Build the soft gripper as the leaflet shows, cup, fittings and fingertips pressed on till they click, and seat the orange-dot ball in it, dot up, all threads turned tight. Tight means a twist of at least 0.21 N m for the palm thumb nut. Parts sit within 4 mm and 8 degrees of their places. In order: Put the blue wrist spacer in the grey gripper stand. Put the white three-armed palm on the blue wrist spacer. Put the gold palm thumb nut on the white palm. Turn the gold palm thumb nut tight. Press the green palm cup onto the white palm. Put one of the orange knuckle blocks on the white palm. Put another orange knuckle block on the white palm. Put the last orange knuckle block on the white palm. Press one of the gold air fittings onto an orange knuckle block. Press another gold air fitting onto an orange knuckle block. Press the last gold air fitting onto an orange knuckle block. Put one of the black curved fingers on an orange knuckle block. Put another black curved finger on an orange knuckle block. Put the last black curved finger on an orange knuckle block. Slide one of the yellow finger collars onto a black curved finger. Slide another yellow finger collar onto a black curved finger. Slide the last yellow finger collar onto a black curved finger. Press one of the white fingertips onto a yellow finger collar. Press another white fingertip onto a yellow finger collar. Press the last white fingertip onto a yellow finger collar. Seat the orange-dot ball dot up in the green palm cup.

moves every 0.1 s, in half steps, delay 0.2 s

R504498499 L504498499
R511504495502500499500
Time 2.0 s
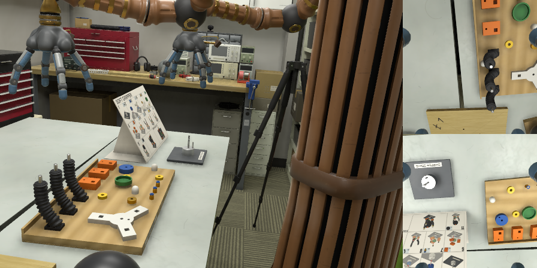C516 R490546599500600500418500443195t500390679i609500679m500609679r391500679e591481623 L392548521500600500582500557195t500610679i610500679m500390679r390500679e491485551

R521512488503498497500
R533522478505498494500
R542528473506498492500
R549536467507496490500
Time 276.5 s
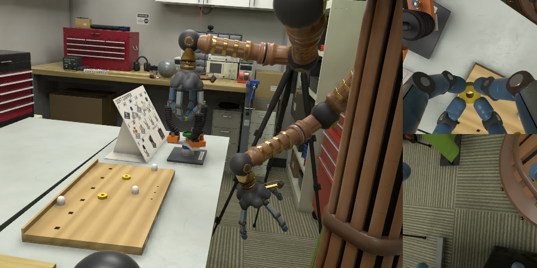C516 R572670568542585530434552446195t500390679i609500679m500609679r391500679e627570593 L491578594500600500592500462022t500521678i521501678m500479678r479500678e594515580

L536434560
L535442557e514458506
L534454555e512464505
L527478544e505480503
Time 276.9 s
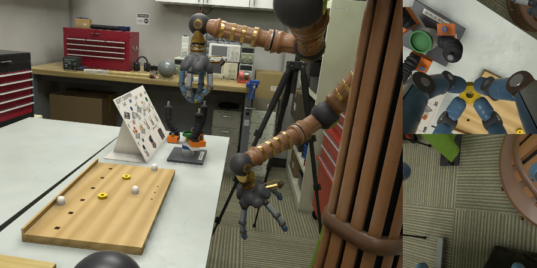C516 R573670568542585530434552446195t500390679i609500679m500609679r391500679e627570593 L499563607500600500593500462022t500521678i521501678m500479678r479500678e599506581

L518508528
L510524514
L504526505
L499518498
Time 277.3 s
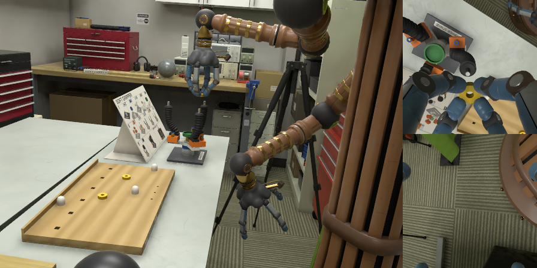C516 R573670568542586530434552446195t500390679i609500679m500609679r391500679e627570593 L504560616500600500593500462022t500521678i521501678m500479678r479500678e601502581

L499508496
hold
L501498498
hold
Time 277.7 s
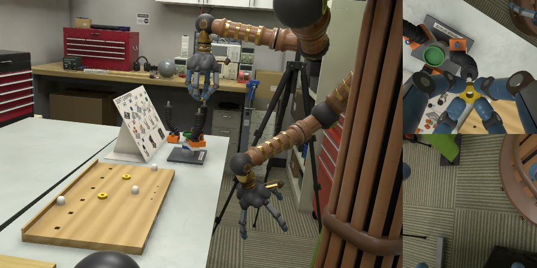C516 R573670568542585530434552446195t500390679i609500679m500609679r391500679e627570593 L504564617500600500592500462022t500521678i521501678m500479678r479500678e602504580

L499500498
L499504498
L499508498
L499510498
L501510498i486500493m499515492
L501510498
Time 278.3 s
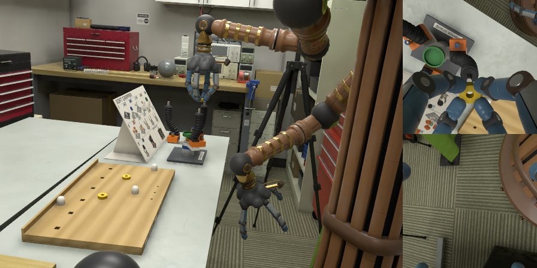C516 R573670568542585530434552446195t500390679i609500679m500609679r391500679e627570593 L504565617500600500592500462022t500521678i521501678m500479678r479500678e602505580

L499508498
L499508496
L501510496
L501510498
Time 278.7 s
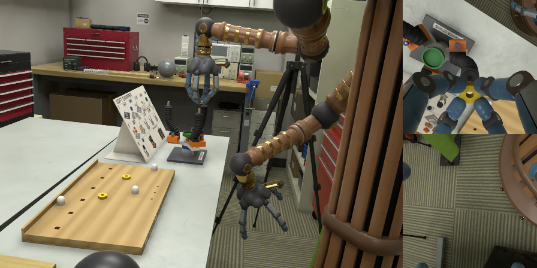C516 R573670568542585530434552446195t500390679i609500679m500609679r391500679e627570593 L504568617500600500592500462022t500521678i521501678m500479678r479500678e601506580

L500508500
L499508498
L499510498
L501510498
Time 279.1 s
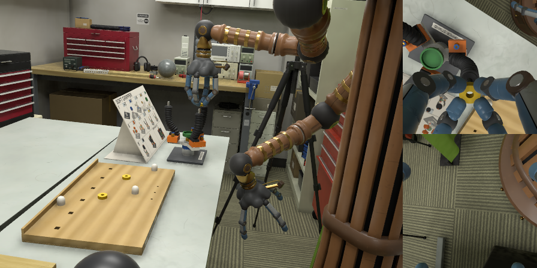C516 R573670568542585530434552446195t500390679i609500679m500609679r391500679e627570593 L504570617500600500592500462022t500521678i521501678m500479678r479500678e601507579

L501508498
L499508498
L499510498
L499510498e496500501
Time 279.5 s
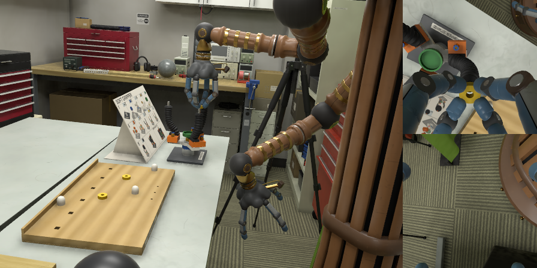C516 R573670568542585530434552446195t500390679i609500679m500609679r391500679e627570593 L504572617500600500592500462022t500521678i521501678m500479678r479500678e601509579

L501510498
L501508498
L501510498
L501510498
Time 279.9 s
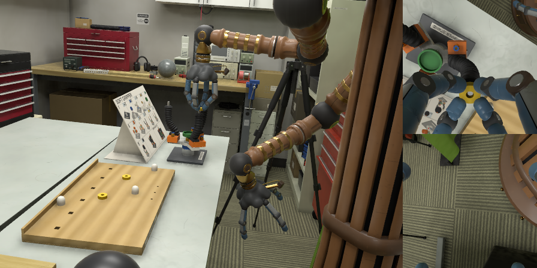C516 R573670568542585530434552446195t500390679i609500679m500609679r391500679e627570593 L504575617500600500592500462022t500521678i521501678m500479678r479500678e601509579

L501510498
L499508498
L499506498
Lr516502492
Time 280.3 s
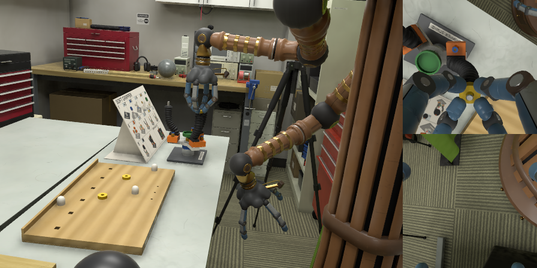C516 R573670568542585530434552446195t500390679i609500679m500609679r391500679e627570593 L504577617500600500592500462022t500521678i521501678m500479678r479500678e601511578

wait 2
Lt500495497i493500496m500508496r508501496
L499498498t500499500i499500500m500501500r500499500
L499496498t500501500i501500500m500499500r499500500
L501492498t500501500i501500500m500498500r499500500
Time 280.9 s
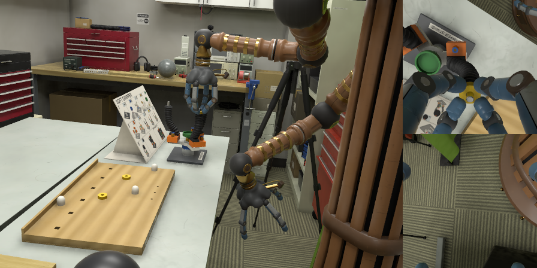C516 R573670568542585530434552446195t500390679i609500679m500609679r391500679e627570593 L504578617500600500592500462023t500521678i521501678m500479678r479501678e601511578

L501482498t500502499i502500499m500498499r498500499
L499470496t500502499i503500499m500498499r498500499
L496456493t500508500i509500500m500492500r491500500
L487450485t500508501i508499501m500492501e487472514
